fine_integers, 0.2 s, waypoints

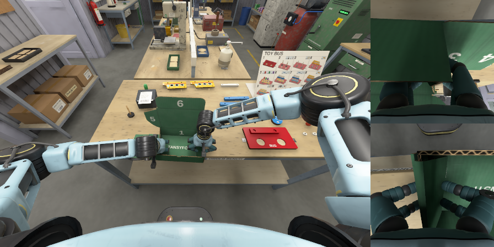R 415 -80 868, 0 -1 -100, 5 100 -1, 27, tips 19 -22 109, 19 22 109, -19 22 109, -19 -21 109. L 432 127 878, 49 -2 -87, 3 100 0, 0, tips 19 3 129, 19 -11 127, -19 -7 125, -19 7 125. Base. Head 0 52. Camera 129 0 1443, 62 0 -79, 0 -100 0
41549,-7988,86786,843,31382,-166,2749,1877,-2171,10875,1857,2199,10913,-1857,2197,10908,-1857,-2093,10889,43205,12738,87753,450,26288,-94,0,1852,299,12922,1857,-1145,12660,-1857,-685,12517,-1857,733,12486,0,0,0,-21,9018

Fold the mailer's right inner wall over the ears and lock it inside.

41550,-7962,86694,828,31386,-124,1937,1878,-1848,10792,1857,1656,10720,-1857,1749,10673,-1857,-1693,10689,43202,12771,87696,449,26298,-99,0,1889,-316,12645,1857,-44,12240,-1857,139,12092,-1857,-45,12109,12,0,0,-32,9018
